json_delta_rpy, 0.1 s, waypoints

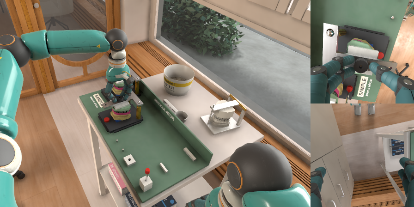R 436 -55 1081, 0 0 -100, 0 100 0, 126, tips 0 -75 146, 12 74 147, -12 74 147. L 425 527 989, 0 0 -100, -96 -29 0, 25, tips 0 21 145, 12 -22 147, -12 -21 147. Camera 238 -143 1553, 35 68 -65, 91 -40 7

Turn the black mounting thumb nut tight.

{"right": {"position": {"x": 0.0, "y": 0.1, "z": 0.0}, "rotation": {"roll": 0.0, "pitch": 0.0, "yaw": -0.2}}, "left": {"position": {"x": 0.5, "y": -0.3, "z": 0.0}, "rotation": {"roll": 0.0, "pitch": 0.0, "yaw": 16.3}, "grip": 0.24, "thumb": {"thumb_x": 0.0, "thumb_y": 2.1, "thumb_z": 0.0}, "index": {"index_x": 0.0, "index_y": -1.7, "index_z": 0.0}, "middle": {"middle_x": 0.0, "middle_y": -3.6, "middle_z": 0.0}}}
